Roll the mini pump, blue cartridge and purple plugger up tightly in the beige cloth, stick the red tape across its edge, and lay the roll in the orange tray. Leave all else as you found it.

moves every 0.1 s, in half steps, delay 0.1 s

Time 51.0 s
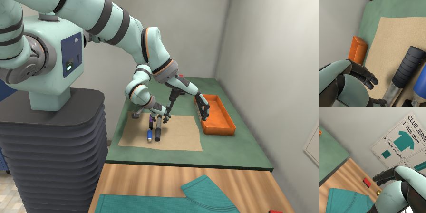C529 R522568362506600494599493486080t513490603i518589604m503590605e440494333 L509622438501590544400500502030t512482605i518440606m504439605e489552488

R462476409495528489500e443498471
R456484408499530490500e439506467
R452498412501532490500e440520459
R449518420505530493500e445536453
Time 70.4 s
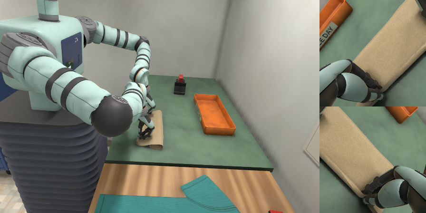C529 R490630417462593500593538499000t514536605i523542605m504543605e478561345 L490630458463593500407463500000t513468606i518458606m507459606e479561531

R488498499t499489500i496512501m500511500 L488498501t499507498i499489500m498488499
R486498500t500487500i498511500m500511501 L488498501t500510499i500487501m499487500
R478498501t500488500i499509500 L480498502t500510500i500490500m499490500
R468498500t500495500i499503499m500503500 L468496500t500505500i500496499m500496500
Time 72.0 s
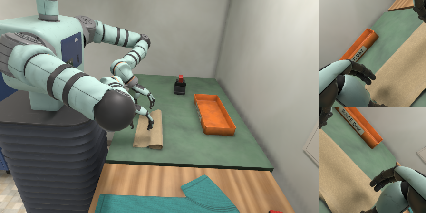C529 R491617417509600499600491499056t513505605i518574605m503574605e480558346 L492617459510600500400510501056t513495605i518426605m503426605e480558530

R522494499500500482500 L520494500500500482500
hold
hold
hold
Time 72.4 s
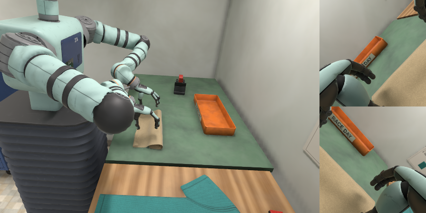C529 R496616416521598499598479499060t513503605i518575605m503576605e479559346 L496616459521598500402521501059t513497605i518425605m503425605e480560530

hold
Li500499500
Lt514494501i500492499m500496500
Lt537473495i502477493m500486500
Lt546451481i503466485m500467495
Lt530437466i504467481m500459487
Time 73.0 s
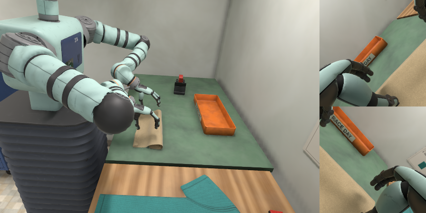C529 R496616416521598499598479499060t513503605i518575605m503576605e479559346 L496616459521598500402521501058t539482604i519409602m503415606e480560530

Lt499440462i503481487m500468485
Lt487461474i501492493
Li500497497m500491492
Lt493494496i500497496m500494494
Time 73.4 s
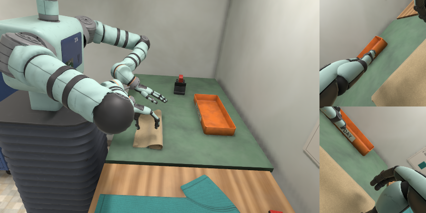C529 R496616416521598499598479499060t513503605i518575605m503576605e479559346 L496616459521598500402521501024t553417564i522383586m503377591e480560530

Ri500501500 Lt495498500
Rt514506501i501508499m500503500 Lt497499500i501498497
Rt537528495i502520495m500513500
Rt546549481i503533486m500534495
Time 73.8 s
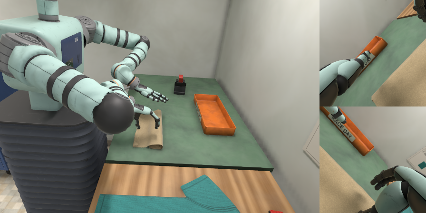C529 R496616416521598499598479499060t521506606i518580605m503578605e479559346 L496616459521598500402521501024t547413563i522382585m503372586e480560530

Rt530563466i504533481m500541488
Rt499560462i503521486m500532485 Li500498497
Rt487539474i501509492
Ri501505494m500508492
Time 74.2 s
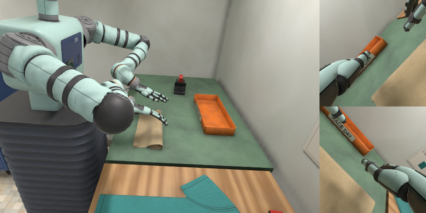C529 R496616416521598499598479499030t559576569i522616587m503621594e479559346 L496616459521598500402521501024t547413563i522382584m503372586e480560530

Rt492506497i500504495m500507493
R498500502t495502500 L498500500498500498500e502496498
R498516504507500493500t497501500 L498516498493500493500e494514499
R495536505514502484500e477552491 L496536496488498484500e477552507
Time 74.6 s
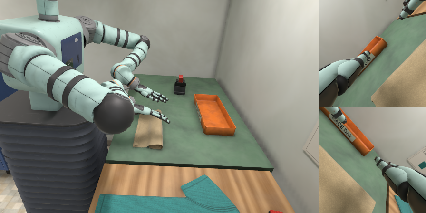C529 R496618417523597501597477499025t547587563i522620581m503629585e478561346 L497618459523597497403523500024t547413563i522382584m503372586e479561530

R493560507521504474500e453592485 L493560491479496475500e454594515
R493578509528504467500e435612484 L489578489471496468500e434614514
R491576509526502471500e435598490 L487576492473498471500e432598510
R491564507519500478500e444572497 L489564495480498478500e443572505
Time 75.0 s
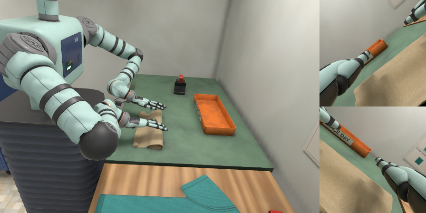C529 R496631419540590515592461491025t547587563i522620581m503629585e470577344 L496631457540590484408539493024t547413563i522382584m503372586e471578532

R496552504512500487500e456550499 L494552497489498487500e456550501
R500538500e470534501 L500538498e470532501
R514520500e484516500 L516518500e484514502
R530506499e496504500 L534506500i500499499e496502502
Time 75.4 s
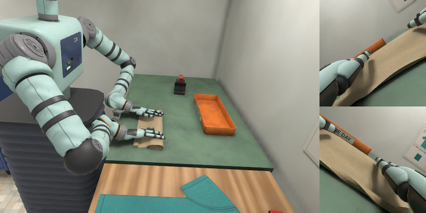C529 R496642420547586521588455488026t547587563i522621580m503630585e460590343 L496641456548585479412546489025t547413563i523379581m503372586e461590532

R546502499 L548504500i499500499
R555498498 L556502501i499500499
R559498499 L560500501i499500499
R557500499e527480513 L559500499e530476487
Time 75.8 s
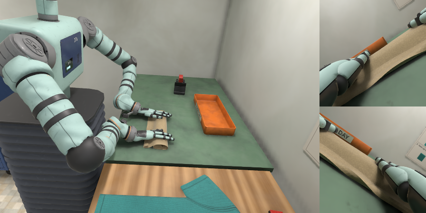C529 R507642420547586521588455488025t547587562i522621581m503629585e461588344 L507642456547585479412546489025t547413563i523379582m503372586e462589532

R546500499t499500501e525482513 L551500498i500500498e528476487
R536498500e519486510 L540496501i500500498
R520488500t498500501e512488503 L520486500i500500497
R504474500e506488497 L504474500
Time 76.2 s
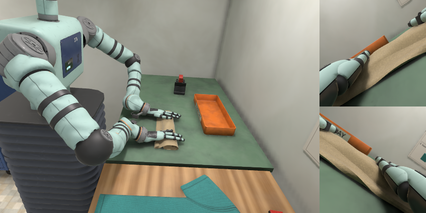C529 R517642420547586521588455488025t548587562i522621581m503629585e466584346 L518642456547585478412546489024t547413562i522381583m503372586e467585530

R488462501e501490490 L486462500i500499498
R472458501t501500500e495494487 L470458501
R454468501t501500500e487506486 L454468501
R446480500e481516490 L444480499
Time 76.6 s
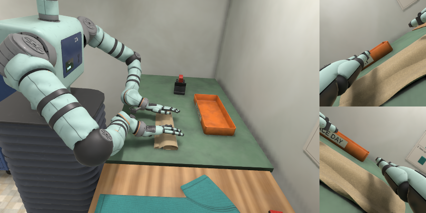C529 R512634420547586521588455488025t547587563i522621581m503629585e465583343 L512634456547586478412546489025t547413562i522379581m503372586e466583533

R454490501e483516494 L454488501
R468492500e488510499 L468492500
R482494500e494506499 L482496500
Re498502502
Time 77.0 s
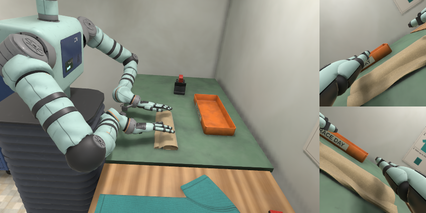C529 R505633420547586521588455488025t547587562i522620581m503629585e462585342 L505633456547586478412546489025t547413562i522379581m503372586e464585534

hold
hold
R508506501 L508506499
R520514500 L516514500
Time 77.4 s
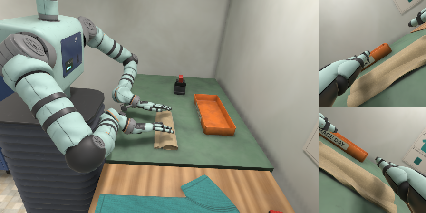C529 R505634420547586521588455488025t547587562i522620581m503629585e462585342 L505634456547586478412546489025t547413562i522379581m503372586e464586534

R522522501 L518522500
R518530500e509502513 L514530500
R510528499e505504513 L506530501
R504522498e501506510 L502524500
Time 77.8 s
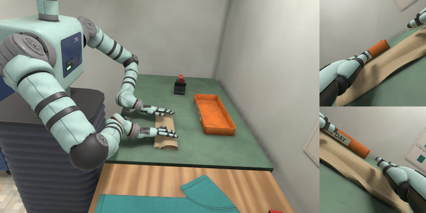C529 R509639420547586521588455488025t547587562i522620581m503629585e463586344 L509639456547586478412546489025t547413562i522379581m503372586e464586532

R512512499e507500509 L514510500
R528502499e515492510 L530502499
R542500499e519484512 L544500499
R550500500e522482515 L555498498
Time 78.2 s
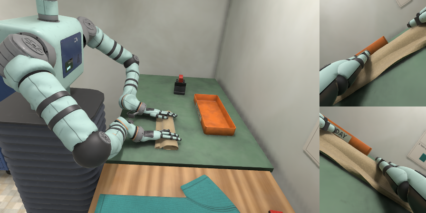C529 R514642420547586521588455488025t547587562i522621581m503629585e465586345 L514642456547585478412546489025t547413562i522379581m503372586e465586531

R554500500e522482517 L556498501
R555500498e522484519 L556498501
R555500498e522484519 L558500501t499500501
R555502498e520486520 L558502501
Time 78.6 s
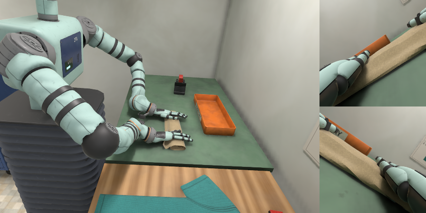C529 R526642420547586521588454488025t548588561i522620581m503629585e470581349 L527642455547585478412546489025t548413562i522379581m503372586e470582527

R546502499t498500502e516490518 L548502500
R534498500e512492516 L536498500t498500502
R518486498e509490505 L520486500
R504472498e507484495 L504470500t497500502
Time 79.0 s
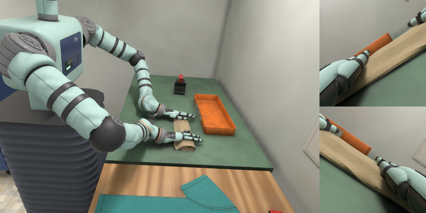C529 R536642420547586521588455488025t547587562i522621581m503629585e473579352 L536642455547585478412546489025t548413562i522379581m503372586e474579524

R488454499496500504500t500499501e508474485 L488452501504502504500t499500501
R476440497491500509500t501500500e510464481 L475440503509502509500t500500499
R462436496484498516500e512454479 L461436506516502518500t501500499
R452434494479498524500e514448482 L451434508522502523500
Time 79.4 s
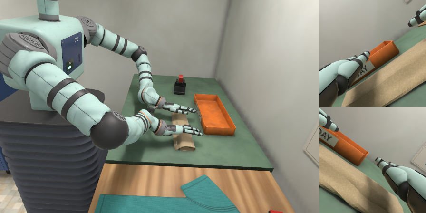C529 R533632419542589517591459490025t547587563i522620581m503629585e475573349 L533632456542589482409542492025t546413563i522379581m503372586e476573527

R449436492479498526500e514446485 L447438508523502525500
R449440492479496526500 L447442506521504525500
R458454495482496520500 L457454505518504520500e514456504
R472468499488498515500 L471468505513502514500
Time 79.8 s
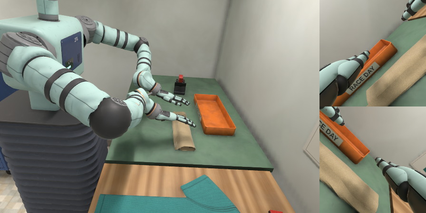C529 R521619417524597502597476499025t547587563i522620581m503629585e478560345 L521619458525597497403525500025t547413562i522379581m503372586e479560531

R486482498493500509500 L486482502507500509500
R494492499
L498496500
hold
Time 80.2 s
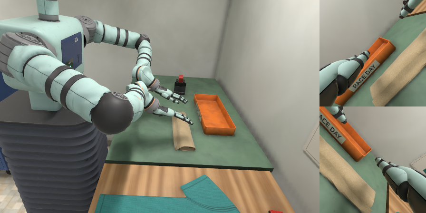C529 R519617416520598499598480499025t547587563i522620581m503629585e478559345 L519617459521598500402521501025t547413562i522379581m503372586e480558531

R500496500500500502500 L498496500500500502500
R510494501500500518500 L508496499500500518500
R522492503500500536500 L522494499502500536500
R530492503500500550500 L533490496502500549500
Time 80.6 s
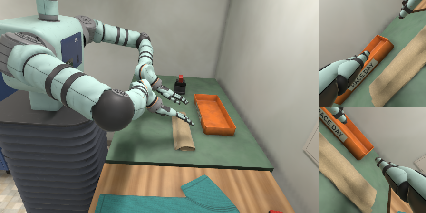C529 R520617416511599499599489499025t547587563i522620581m503629585e479557345 L521617459511599500401511501025t547413562i522379581m503372586e480556531

R536490504501500557500 L535488494501500557500
R538488504501500561500 L537488494499500560500
R536490504501500559500 L535490494499500560500
R528500505502500551500 L529498495498500552500
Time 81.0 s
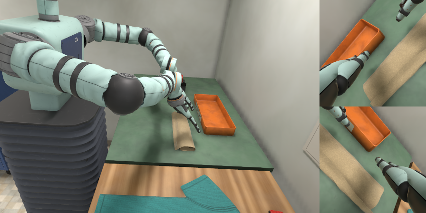C529 R528615417462592499592538499025t547587563i522620581m503629585e485549355 L529615457462592501408462501025t547413562i522379581m503372586e486549520

R522512505501500542500 L523512497499500542500
R510528503501500524500 L510530497499500522500
R496540500 L498540500
R478530499 L478528501500498500500
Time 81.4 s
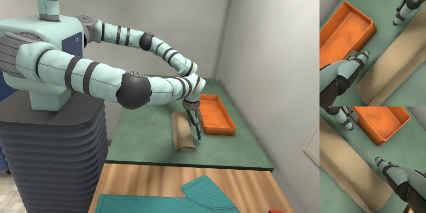C529 R531620418443582500582557500025t547587563i522620581m503629585e487553364 L531620457444583500417444501025t547413562i522379581m503372586e488552512

R462512500 L460512501
R454500499 L454500501500500498500
R452498500 L454498501
R452498500 L454498501
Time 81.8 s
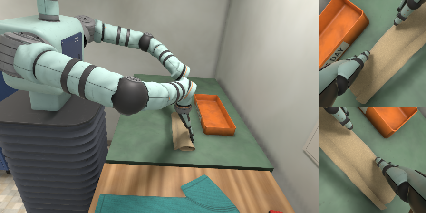C529 R523623418444583500583556500025t547587563i522620581m503630585e485554360 L523623457445583500417445501025t547413562i522379581m503372586e486554516

R454498501m501499501 L454498501
R454498501 L453498503m501500500
R454496501 L453498503
R458496499 L456496501
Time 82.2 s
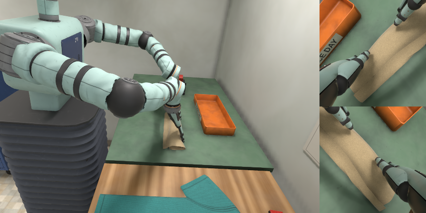C529 R513623418444583500583556500025t547587563i522620581m504629585e484553354 L513623457445584500416445501025t547413562i522379581m504371585e485553521

R464494500 L464494500
R482478500 L484478500
R502462500500500498500 L500462500500500498500
R504458498500500484500 L504458500500500486500
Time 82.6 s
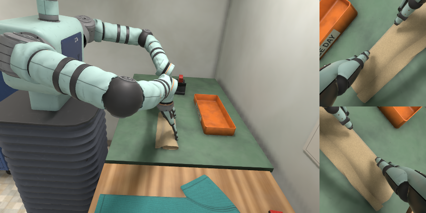C529 R507620418445583500583555500025t547587563i522620581m504629586e483551352 L508620457445584500416445501025t547413562i522379581m504371585e484551524

R498464496498500468500 L500464502500500468500
R491482495497500453500 L489480505502500452500
R484496496499500443500 L483496506501500442500
R482502496499500439500 L481504506499500439500
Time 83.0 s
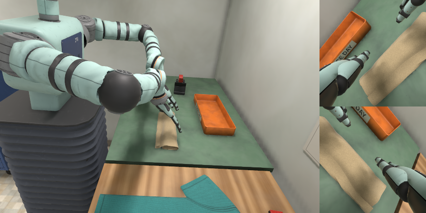C529 R508615417471596499596529499025t547587563i522620581m504629586e482546348 L508615458471596501404471500025t547413562i522379581m504371585e483546528

R482504496499500439500 L481504504499500439500
R484504496500500446500 L483506504500500446500
R486504498501500456500 L486504502499500456500
R492502499499500474500 L492502501499500474500
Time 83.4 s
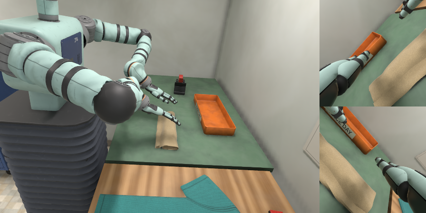C529 R506616416513599500599487499025t547587563i522620581m504629586e480552345 L506616459514599500401514501025t547413562i522379581m504371586e482552530

R496500500
hold
hold
hold
hold
